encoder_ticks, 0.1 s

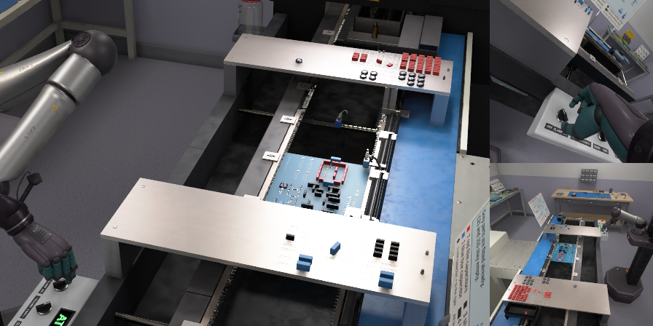R joints -21 67 -71 131 -60 -75 61, 399 -166 165, 0 0 -100, 100 0 0, 20, tips 15 22 124, 15 72 125, 6 43 74, -10 40 66, -22 39 59. Torso joints 743. Base. Camera 1133 -1039 1196, -29 77 -57, 93 36 1
1807,2805,1236,3542,1369,1192,2747,20,15,22,124,15,72,125,6,43,74,-10,40,66,-22,39,59,743,0,0,2048

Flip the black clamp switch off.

1769,2754,1153,3544,1281,1191,2799,20,15,23,124,15,72,126,6,43,74,-10,40,66,-21,40,59,743,0,0,2048
